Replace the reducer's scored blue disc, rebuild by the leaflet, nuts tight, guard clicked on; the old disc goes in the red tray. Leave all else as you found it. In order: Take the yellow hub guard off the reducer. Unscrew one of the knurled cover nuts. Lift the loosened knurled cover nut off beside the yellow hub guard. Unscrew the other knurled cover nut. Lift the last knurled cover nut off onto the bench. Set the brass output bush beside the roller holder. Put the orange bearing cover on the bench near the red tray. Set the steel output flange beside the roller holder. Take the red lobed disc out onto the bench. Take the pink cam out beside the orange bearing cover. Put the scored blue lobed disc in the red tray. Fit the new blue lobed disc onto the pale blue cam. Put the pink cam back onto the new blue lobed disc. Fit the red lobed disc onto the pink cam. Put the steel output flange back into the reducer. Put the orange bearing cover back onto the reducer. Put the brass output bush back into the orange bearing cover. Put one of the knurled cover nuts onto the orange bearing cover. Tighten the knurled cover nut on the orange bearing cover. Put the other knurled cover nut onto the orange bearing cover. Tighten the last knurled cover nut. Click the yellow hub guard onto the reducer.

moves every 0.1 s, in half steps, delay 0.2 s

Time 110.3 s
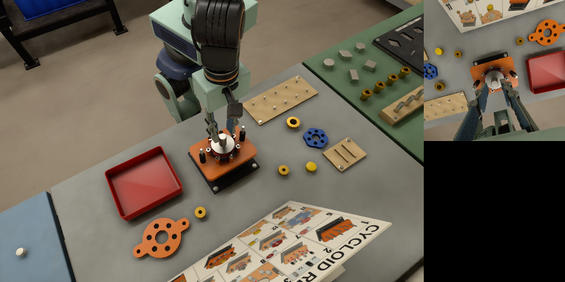C558 R501634341500600500414500449034e512503404

R500512500500500500466
R500506500
hold
R500500500
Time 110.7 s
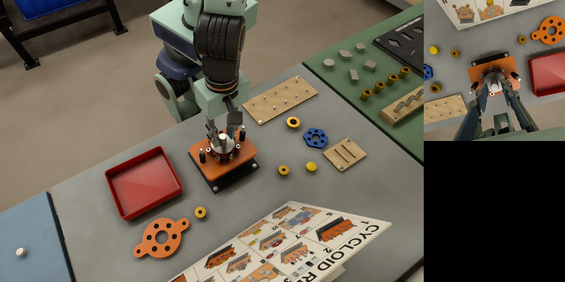C558 R500639341500600500414500448030e514505400

hold
hold
hold
hold
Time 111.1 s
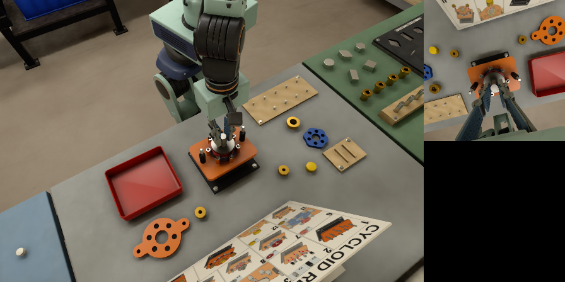C558 R500639341500600500414500448019e514505400

R500492500
R500482500
R500474500
R500472500
R500466500
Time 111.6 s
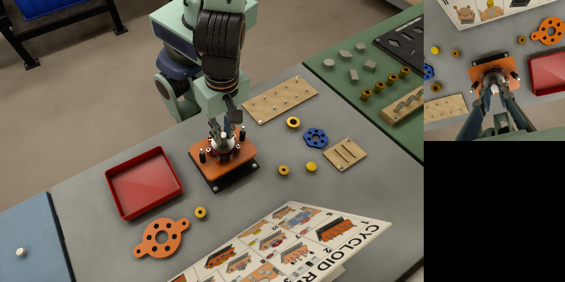C558 R500637341500600500414500448019e513504402

R503456502
R514442508
R530436513
R556450523
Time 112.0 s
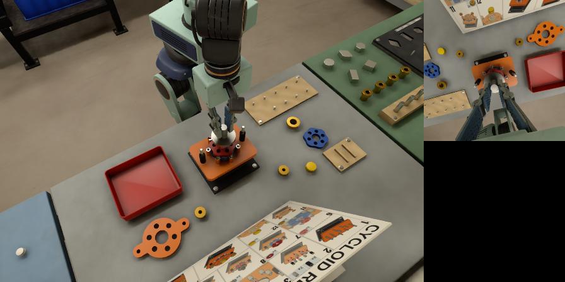C558 R501628342500600500414500449019e510501407

R578472533501500498500
R587500537
R587522537e526502511
R576548532
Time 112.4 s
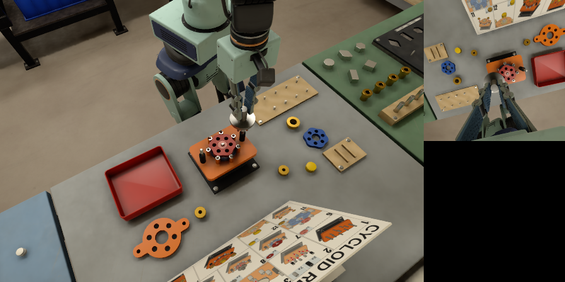C558 R515619348500600500414500448019e506497418

R563568527
R543584518
R526592511
R513594505
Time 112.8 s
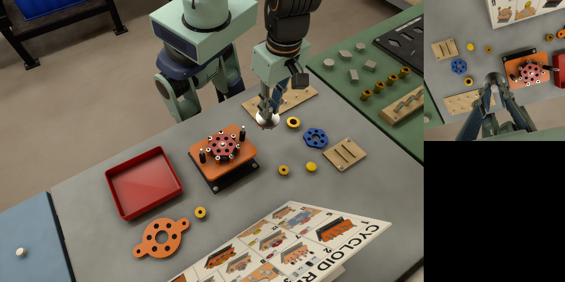C558 R530632354500600500414500448019e515499417

R504586500
R498562499
R496540500
R498524499
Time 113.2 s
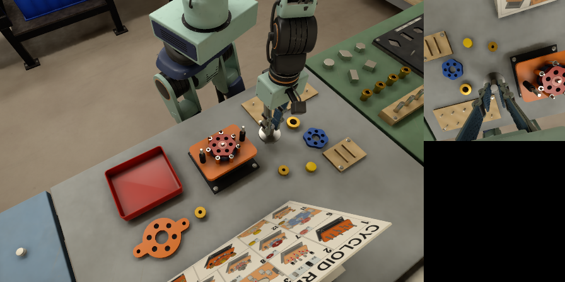C558 R533651355500600500414500448019e527507406

R500514500
R498508499
R498502499
hold
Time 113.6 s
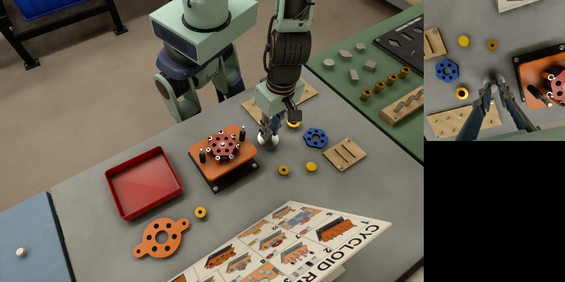C558 R533656355500600500414500448019e529510401

hold
R498504499500500500515
hold
hold
hold
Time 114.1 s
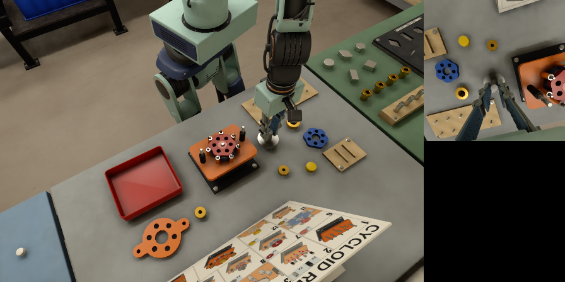C558 R533657355500600500414500448021e529511400

R500492500
R500482500
R499470502
R499458502
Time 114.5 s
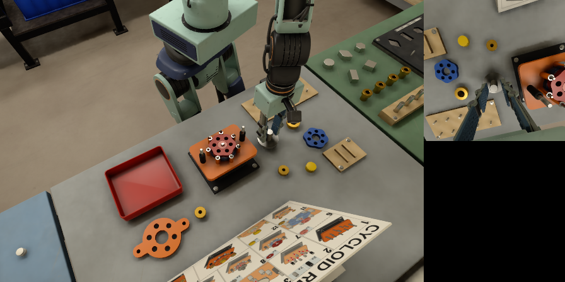C558 R533656355500600500414500448034e529510400

R500452500500502500500
R500452500500506500500
R490446497500514500500
R474432492502522501500
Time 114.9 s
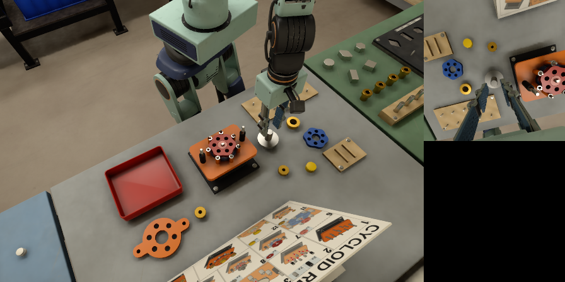C558 R533648355501600500414500449034e525506407

R453432485502526501500
R432448477500528500500
R414472469500528500540e478494499
R406494466502526501500
